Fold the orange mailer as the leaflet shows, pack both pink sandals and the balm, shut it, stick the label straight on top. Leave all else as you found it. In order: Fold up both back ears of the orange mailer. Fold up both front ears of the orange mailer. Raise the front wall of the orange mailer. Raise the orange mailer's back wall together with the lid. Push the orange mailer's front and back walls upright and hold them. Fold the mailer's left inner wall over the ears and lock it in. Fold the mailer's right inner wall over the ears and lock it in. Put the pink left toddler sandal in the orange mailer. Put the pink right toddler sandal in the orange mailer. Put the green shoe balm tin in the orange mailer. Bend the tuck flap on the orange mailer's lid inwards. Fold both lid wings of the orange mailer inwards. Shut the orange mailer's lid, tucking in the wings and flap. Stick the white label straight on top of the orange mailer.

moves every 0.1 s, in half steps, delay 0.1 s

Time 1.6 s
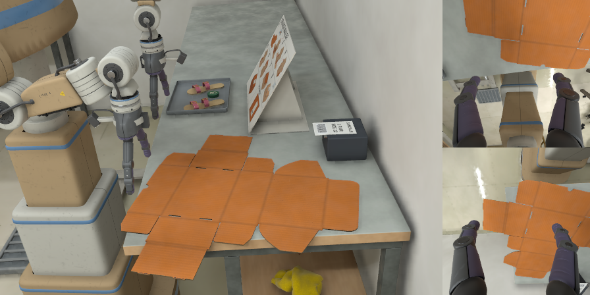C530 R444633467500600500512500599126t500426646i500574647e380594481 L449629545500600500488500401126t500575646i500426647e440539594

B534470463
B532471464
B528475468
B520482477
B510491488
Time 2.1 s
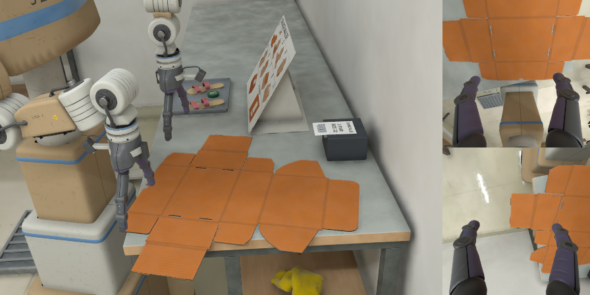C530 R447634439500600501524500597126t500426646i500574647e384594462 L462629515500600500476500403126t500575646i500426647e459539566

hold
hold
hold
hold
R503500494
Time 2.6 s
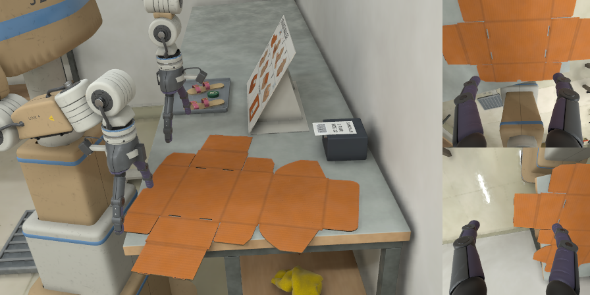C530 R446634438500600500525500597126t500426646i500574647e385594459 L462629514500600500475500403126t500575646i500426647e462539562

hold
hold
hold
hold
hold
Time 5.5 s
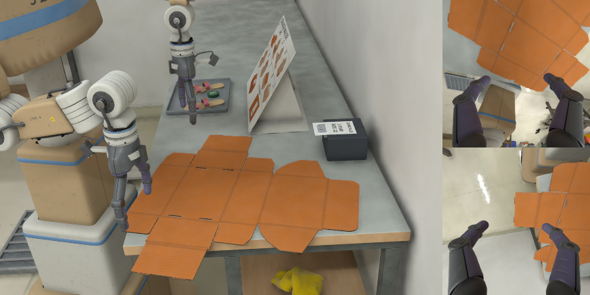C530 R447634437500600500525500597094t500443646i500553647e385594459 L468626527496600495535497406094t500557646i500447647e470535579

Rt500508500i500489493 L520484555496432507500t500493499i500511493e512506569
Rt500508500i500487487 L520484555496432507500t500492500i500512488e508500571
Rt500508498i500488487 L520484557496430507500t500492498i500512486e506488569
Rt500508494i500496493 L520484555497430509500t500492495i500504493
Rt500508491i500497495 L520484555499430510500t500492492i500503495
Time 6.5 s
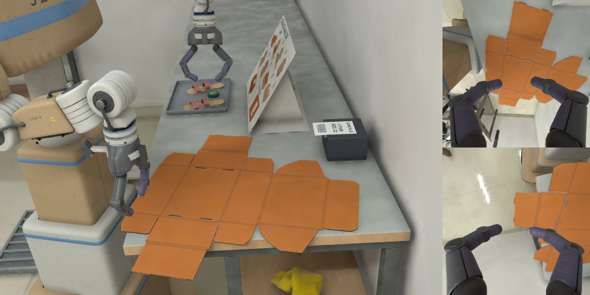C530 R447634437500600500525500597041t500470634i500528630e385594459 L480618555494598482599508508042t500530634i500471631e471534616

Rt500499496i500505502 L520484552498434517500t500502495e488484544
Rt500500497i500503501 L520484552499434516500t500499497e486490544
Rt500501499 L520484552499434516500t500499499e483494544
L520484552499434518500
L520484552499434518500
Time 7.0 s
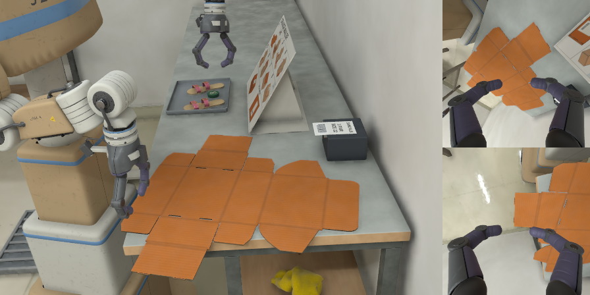C530 R447634437500600500525500597044t500469630i500530630e385594459 L486615569491597476573523564045t500531630i500470631e467532630

L518486550499436516500
L514486543499446513500
L508488532500458511500
L503492514500478506500
L500496503
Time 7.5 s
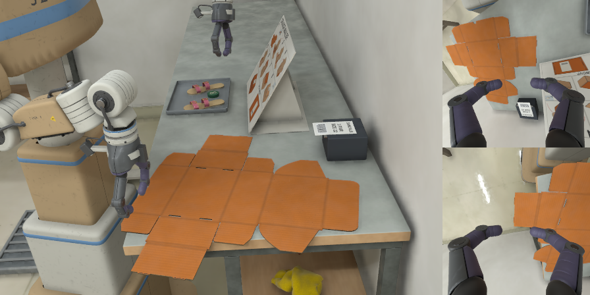C530 R447634437500600500525500597044t500469630i500530630e385594459 L491611581492595470527531591045t500531630i500470631e461531640

L499498499500498500500
hold
hold
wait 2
L494496497
R496496499 L494494497
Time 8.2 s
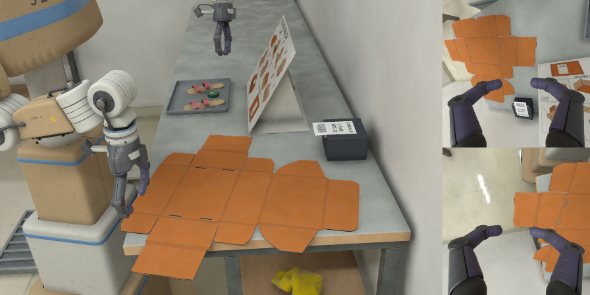C530 R447634437500600500525500597044t500469630i500530630e385594459 L492611582492595470523531592045t500531630i500470631e461531640

L494494497
R496498499
hold
hold
R499496499
R507494501499500499500
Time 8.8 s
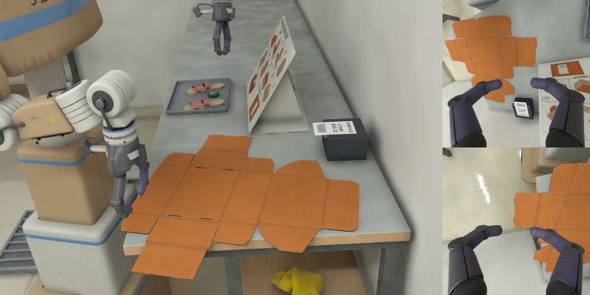C530 R447634437500600500525500597044t500469630i500530630e385594459 L491611582492595470523531592045t500531630i500470631e461531640

R523488508496500493500
R544478517493500487500
R566466527490500482500
R586456537487502476500e542484499
R602444552486502471500e550480503
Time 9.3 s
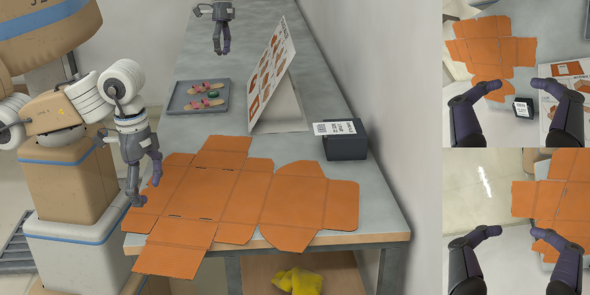C530 R456629441508600495525503597044t500469630i500530630e389593458 L491611582492595470523531592045t500531630i500470631e461531640

R612430571489500462500e554476501
R613420588490498458500e555472500
R610412607493496452500e559466498
R602408625499492449500e562462498
R589406642504488449500e564456500
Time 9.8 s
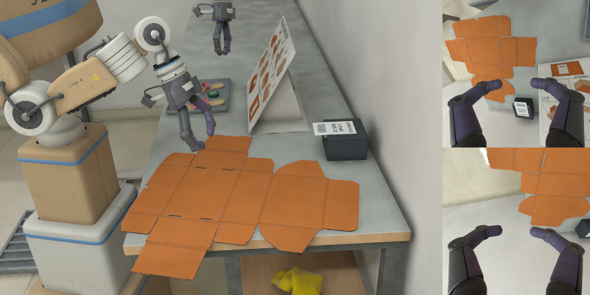C530 R487611461540590484527506596044t500469630i500530630e403586457 L491611582492595470523531592045t500531630i500470631e461531640

R563418651510484454500e561452500
R542430659512476459500e561446497
R520452657502458466500e561436488
R495482639485430478500e562422473
R469518606477416495500e558410459
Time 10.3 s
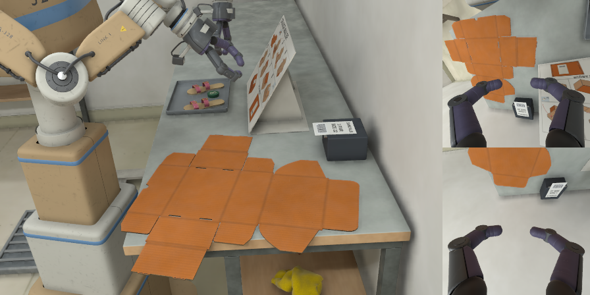C530 R504591502574568498508495600044t500469630i500530630e420572456 L491611582492595470523531592045t500531630i500470631e461531640

R447548565488428516500e550408459
R434558531505456535500e540412466
R428558503515486551500e533414476
R424556478514506560500e528414485
R428550448506520561500e521420490
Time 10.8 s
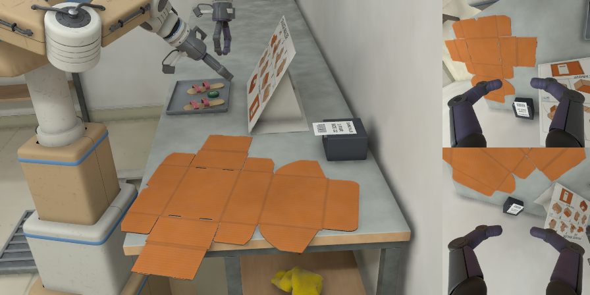C530 R491603519556577529461494592044t500469630i500530630e432550447 L491611581492595470523531592045t500531630i500470631e461531640

R433540428499530559500e515426490
R438528414494538555500e511432491
R445514412490542548500e508440497
R453504416488542541500e506448500
R460498426488538536500e504458501
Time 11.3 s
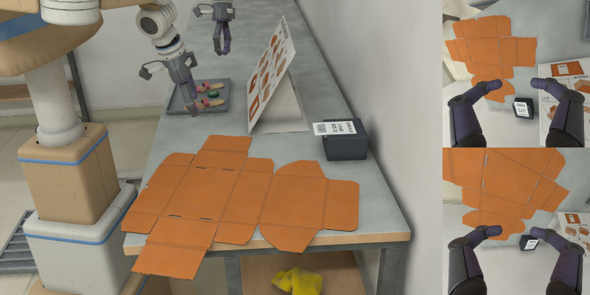C530 R474614501520596518496483598044t500469630i500530630e435532443 L491611582492595470523531592045t500531630i500470631e461531640

R470494441489530526500e503466503
R476494458492522517500e503474503
R485492475496514510500
hold
hold
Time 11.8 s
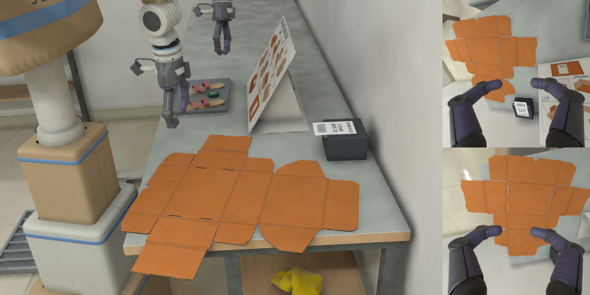C530 R467613487503600507524492597044t500469630i500530630e435523442 L491611582492595470523531592045t500531630i500470631e461531641

hold
R496498499
R496502499e502512504 L497502500e504510496
R496512499e502528504 L496512499e504524496
R496524499e500544503 L497522497e503540494
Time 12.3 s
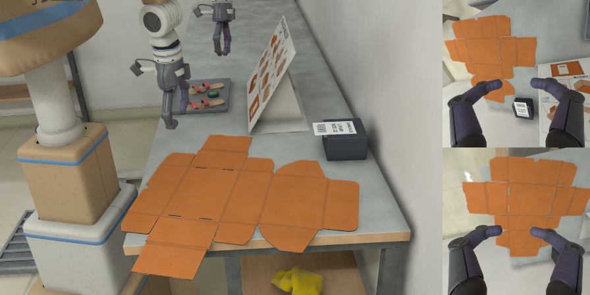C530 R467614486502600507525493597044t500469630i500530630e435524442 L491612582492595470523531592045t500531630i500470631e461532641

R497534497e500552503 L497532497e504550493
R497546497e502562504 L496544499e501558493
R497540500500500500500e500554506 L497540500e503550494
R496536499e502548504 L497536500e503546494
R496534499e502546504 L496534499e503544494
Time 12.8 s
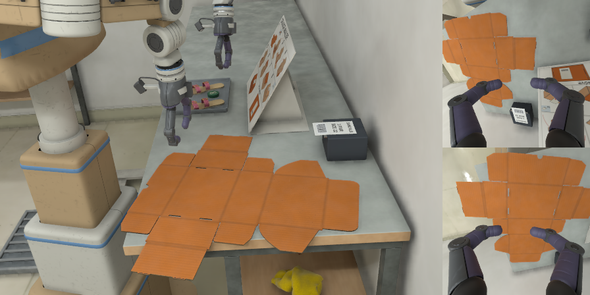C530 R467625486501600507525493597044t500469630i500530630e435538442 L491622582492595470523531592045t500531630i500470631e460544640

R496532499e500542503 L496530499e503540494
R496530499e502540504 L496530499e503538494
R497528497e502536504 L497528497e504536496
R497534497e502542504 L497532497e504542496
R496538499e502548504 L497536500e503548494
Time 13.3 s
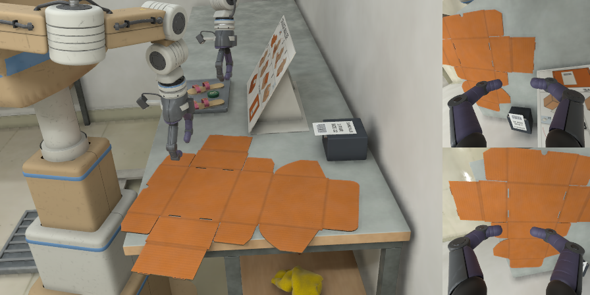C530 R467634486501600507525493597044t500469630i500530630e435549441 L491632582492595470523531592045t500531630i500470631e460555640

R497536500e502546504 L497536500e503546494
R497534500e502542504 L497534497e503542494
R496536499e502544504 L497534497e503542494
R497532497e500542503 L497532497e503540494
R497528497e502538504 L496528499e504538496
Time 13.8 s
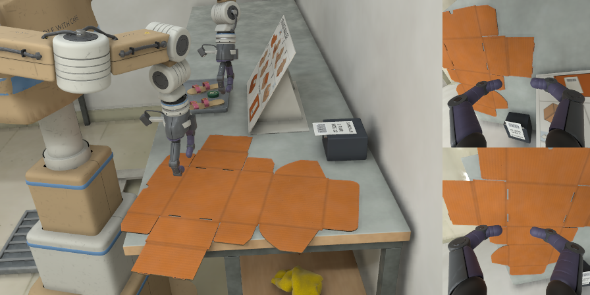C530 R467644486501600507525493597044t500469630i500530630e435561441 L491642582492595470523531592045t500531630i500470631e460567640

R496530499e502540504 L497530500e504540496
R497534500e502542504 L497532500e504542496
R496538499e502546504 L496536499e503546494
R496534499e502544504 L497534497e503544494
R497530497e503538503 L497530497e503540494
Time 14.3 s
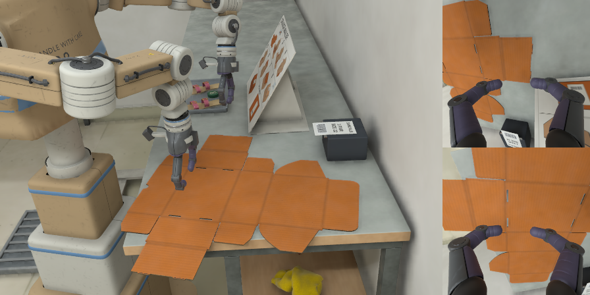C530 R467654486501600507525493597044t500469630i500530630e435572441 L491652582492595470523531592045t500531630i500470631e460578640

R499530499e503534503 L497530500e504540496
R499526499e503532503 L497524500e504538496
R497516500e503524503 L499514499e504528496
L497504497
hold
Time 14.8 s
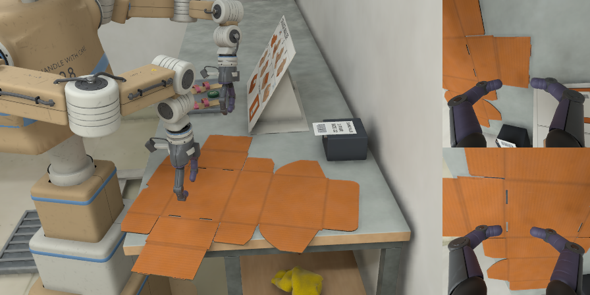C530 R467661486502600507525493597044t500469630i500530630e435581441 L491658582492595470523531592045t500531630i500470631e460588640

hold
hold
hold
R497532506493500502500e506502525 L497510497
R499566513487502502500e514510555 L497522497e506502494
R502580516486502503500e515514569 L497536497500502500500e504504493
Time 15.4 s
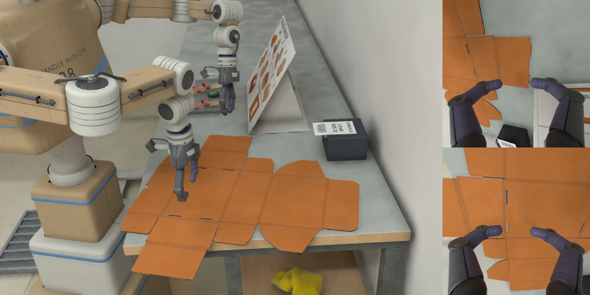C530 R467663487501600505525495597044t500469630i500530630e436581443 L491659581492595470523531592045t500531630i500470631e460588640

R502576513487500502500e510516570 L498542496e505506489
R500550506e504516545 L497546492e507510487
R499526501499500499500 L497548492501500499500e505514486
R496512499 L496548493
R496510496 L496544493
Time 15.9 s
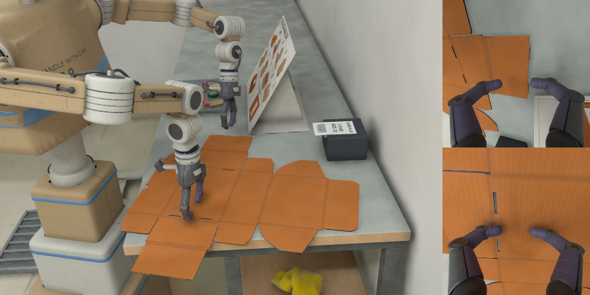C530 R468679490499600497525503597043t500469630i500529629e438585456 L491671580492595470524531592045t500531630i500470631e461590637

R496510496i500502503 L497526489
Ri500502504 L495508485
Rt500500501 L495502482
Ri500503505 L494502483
Rt500499502 L494500486
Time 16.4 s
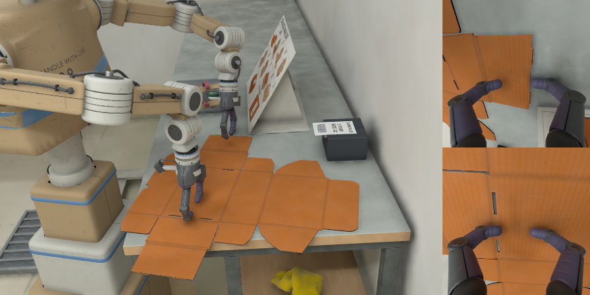C530 R468680490500600497525503597043t500469629i500529628e438585456 L491677578492596471524530592046t500532630i500470631e462593635

Ri500503506 L494500489
Ri500504506 L495498490t500497500
Ri500505506 L494494492t500496500
Rt500500502i500505507 L494490492t500495500
Ri500506507 L494486492
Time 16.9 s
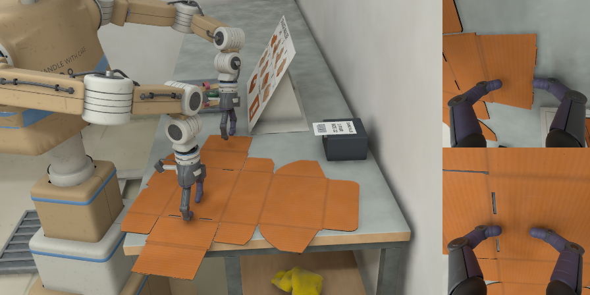C530 R468679490500600497525503597043t500469630i500529628e438585456 L490677577493596472524529592048t500534630i500470631e462594634

L494478492t500493499
Ri500507507 L495470490
Ri500508507 L494460486t500492498
L491452480t500491498e508472500
Ri500509507 L489448473t500490497e511466497
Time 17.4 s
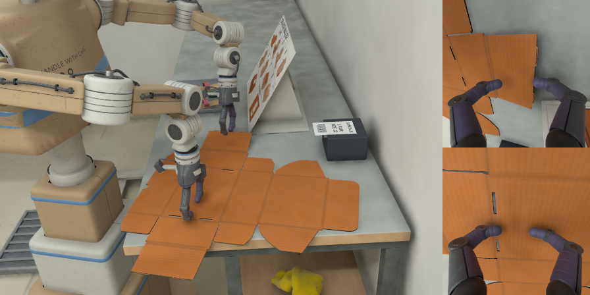C530 R468679490500600497525503597043t500469630i500528629e438585455 L490672576492595471524530592049t500535631i500470631e462591635

Rt500500501 L488448466e514466491
Ri500510507 L486452457t500491498e515468484
L485458455t500492499e515472481
Ri500511507 L491470475e508478491
L497482503t500497501e500482506
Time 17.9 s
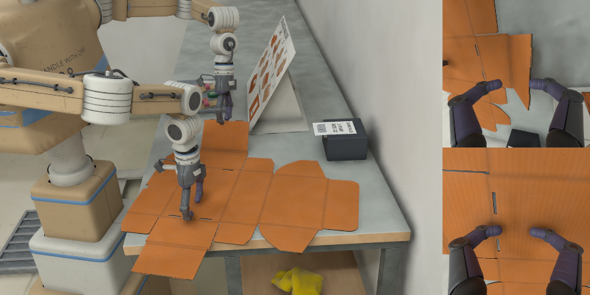C530 R468679490500600498525502597043t500469630i500529630e438585455 L488659569493595471524530592041t500527628i500470631e466582632

Ri500511507 L508490538t500503501e488474527
L513494559t500506501e484476534
L510496542t500506501
Ri500512507 L503498514
Rt500499500 L499498499
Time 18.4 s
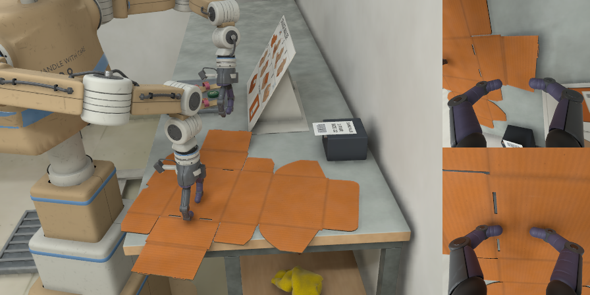C530 R468679490500600498525502597043t500470630i500529630e438585455 L490657577492595470524531592043t500529629i500470631e464577638

Rt500498500
R498510496i500513507 L500498494
R515502487496500493500i500513508 L511504480498500493500
R538492478497500483500 L523510458498500487500
R563478469498500476500t500501500i500512507 L536516435497500480500
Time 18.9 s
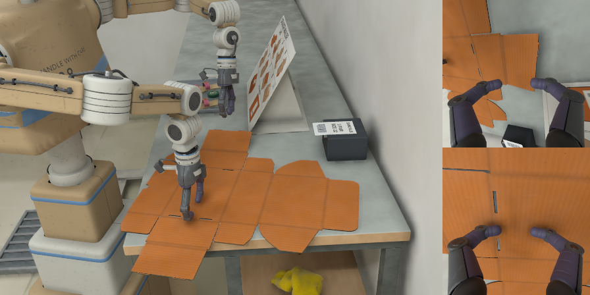C530 R469679489502600498525502597046t500468630i500531631e438585455 L491658575494595470525531592044t500530630i500470631e464578637

R580466460499500469500i500508504 L545522421495500476500
R585458460499500466500i500497498 L547526415494500475500
R580462465496500466500i500490495 L546524414494500472500
R563506488489502476500i500490494 L549526414494500472500
R543550510484506488500i500493496 L546528420495500473500
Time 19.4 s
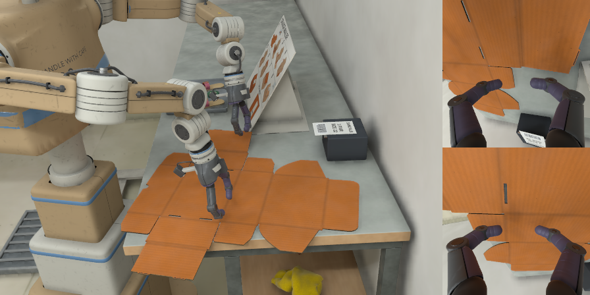C530 R490671480527596496524497597051t500469630i500537635e437580448 L504665555512593466531529590044t500530630i500470631e469584624

R520552514487504496500t500499501 L528534453497498483500
R503534508494502497500 L509542481497498492500
R496518499 L498544493
Rt500501501i500497501 L497542492e498518484
Rt500505500i500492499 L495526485e501510482
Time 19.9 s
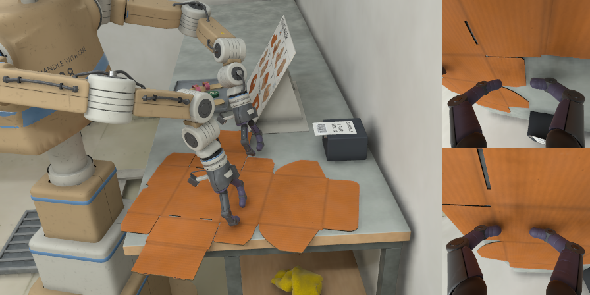C530 R497679482533594488527503596044t500468630i500529628e438587460 L511675544524590463534528590044t500531630i500470631e470592614

Rt500508499i500487497 L494506480
Rt500508499i500491499 L491504478
Rt500504500i500499501 L489504476t500500502
Rt500500502i500505503 L491504480
Rt500498502i500507504 L491502483
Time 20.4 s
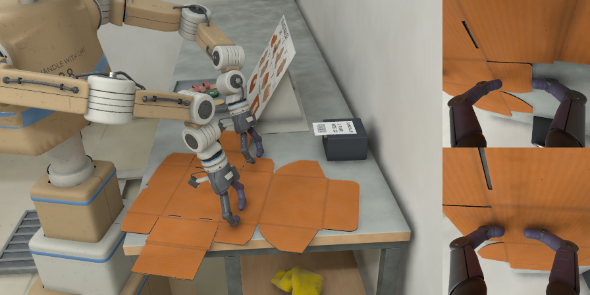C530 R497680481533594487527504596028t500474627i500519626e438587460 L510678540525590465534526590047t500533629i500470631e471592610

Ri500508504 L493502485
Ri500509504 L491500486t500496502
Rt500497503 L493496487t500494502
L493492487t500493502
Rt500496503i500509504 L494484486t500491501
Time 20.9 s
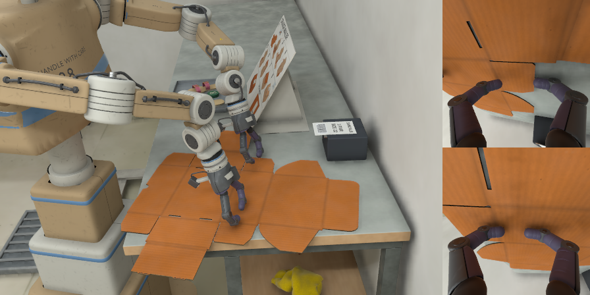C530 R497680481533594488527503596030t500474627i500520626e438587460 L510677540525590465534526590050t500536631i500470631e471592610

L494474486t500490500
L495464482497502500500t500488498
L494462478t500487497
R492510500 L491464472t500486496
Ri500507504 L489468471t500486495
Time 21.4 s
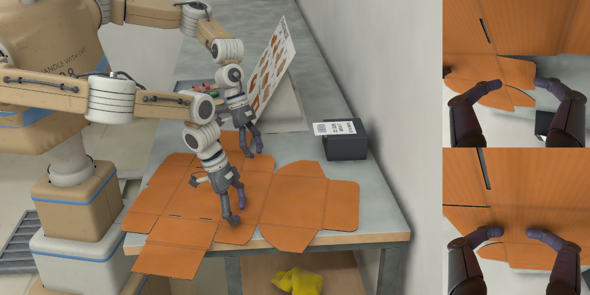C530 R497680481533594488527503596033t500473627i500523626e438587460 L510671539525590465534526590051t500537634i500470631e472589610

L491476480t500485495
L494488494t500485495
L498506514t500488496
L501520525t500492498
L503528523t500502501
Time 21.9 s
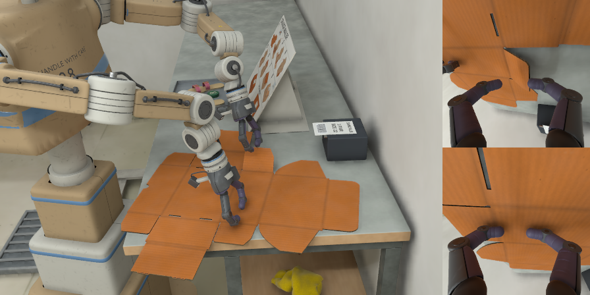C530 R497680481533594488527503596033t500473627i500523626e438587460 L510667538524590464535527590037t500523628i500470631e472587611

L505534513t500508502
L503538506t500509502
L501534501
L498520496t500503501
L495506490
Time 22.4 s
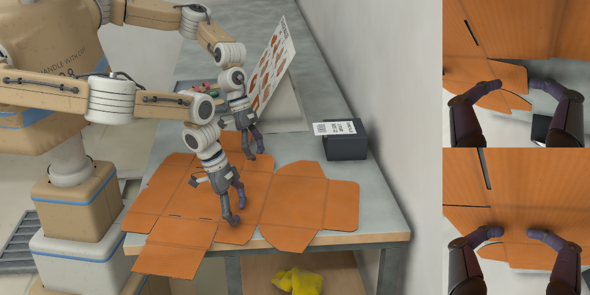C530 R497680481533594488527503596033t500473627i500523626e438587460 L511677542524590463535527590043t500530630i500470631e470593612

L494500486t500501501
L493498485497500500500
L493488487489504503500
L491474492480508506500
L493460490472510509500
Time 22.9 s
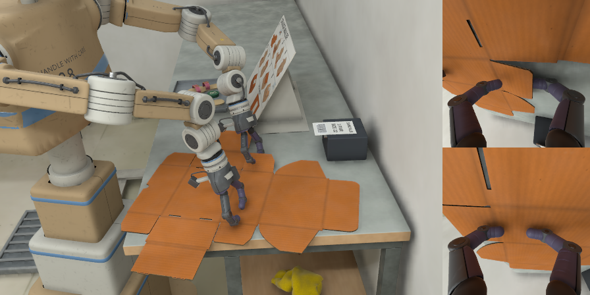C530 R497680481533594488527503596034t500473627i500523626e438587460 L510677539523589461535530589045t500531630i500470631e470593612

L491452486468512508500
L489450476465514508500
L488452466466512509500e496498516
L485462455472510506500
L482472447478510506500t500499499
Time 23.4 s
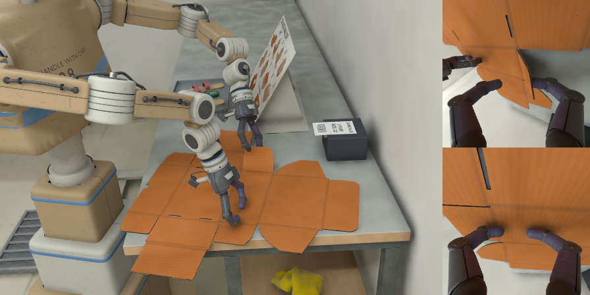C530 R497680481533594488527503596034t500473627i500523626e438587460 L508665534511576436540556572046t500532631i500470631e468593620

L480486440487506505500
L480500434
L480516437t500499500
L482526444
L485532455
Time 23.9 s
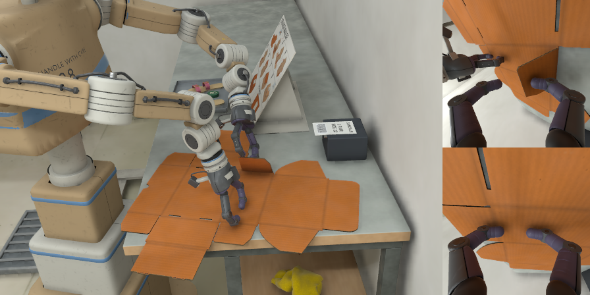C530 R497680481533594488527503596034t500473627i500523626e438587460 L504663518506569428542564564045t500531630i500470631e469596612

L489530468t500499500
L492524479
L494518489
L497510494
Lt500501501
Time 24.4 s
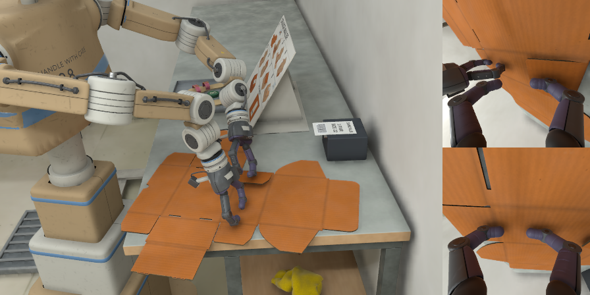C530 R497680481533594488527503596034t500473627i500523626e438587460 L502670510506569428542564565044t500530629i500470631e468601604

R492510500
Lt500502502
R492508500 Lt500503502
R491492495503498500500
R491470486508496500500e502472458 L496506496
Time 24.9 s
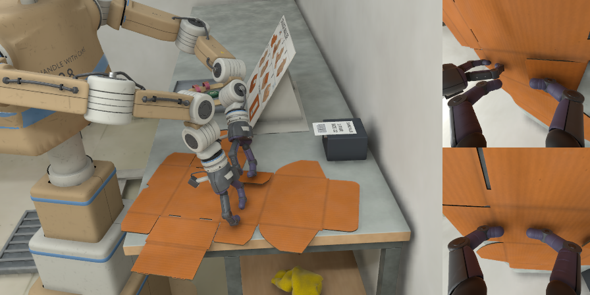C530 R497680481533594488527503596034t500473627i500523626e438587460 L502670510507570429542563566043t500529629i500470631e469600604

R492446473514496497500 Lt500504502
R489434459518494495500t500499501i500502501
R481454438524492495500 Lt500504502
R472480422527490495500 L496506496t500504502
R469494413525490494500
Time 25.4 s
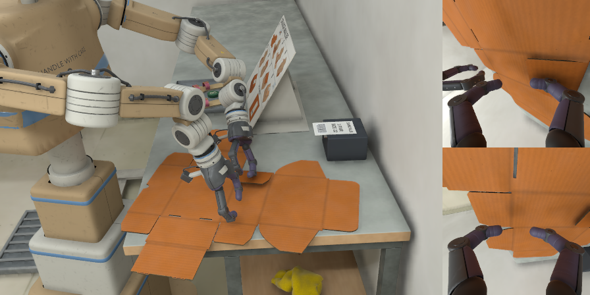C530 R495669473536593502522490597044t500469630i500530630e434579438 L502670510507570429542563566044t500530630i500470631e469600604

R470502419525490494500 Lt500504502
R482518450 Lt500503502
R492536482507498498500e490518490
R500544503e503526511 Lt500502502
R500542508e505532515 Lt500501502
